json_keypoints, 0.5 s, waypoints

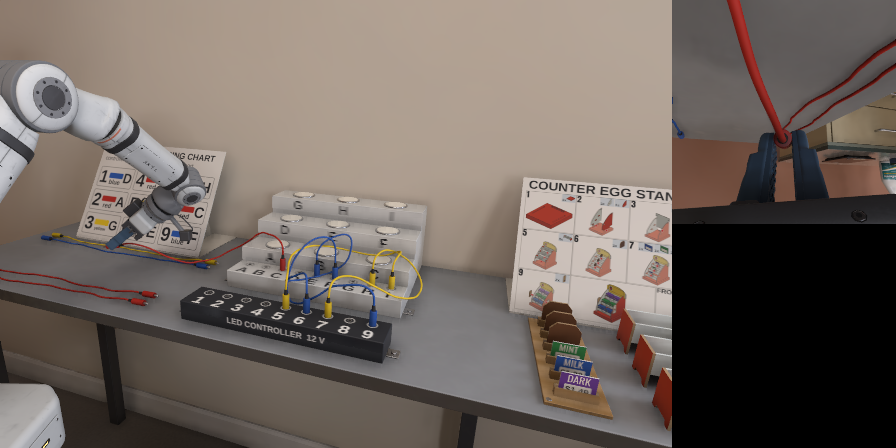R 108 539 83, -79 1 -62, 5 -100 -8, 12. Base. Camera 584 -418 427, 4 96 -29, 100 -3 3
{"arm": {"points": [202.0, 537.8, 156.9, 106.9, 554.9, 83.9, 108.4, 523.4, 81.5]}, "base": [0.0, 0.0, 0.000]}

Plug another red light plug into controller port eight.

{"arm": {"points": [318.2, 451.6, 266.2, 251.2, 462.8, 166.7, 258.1, 444.5, 162.1]}}
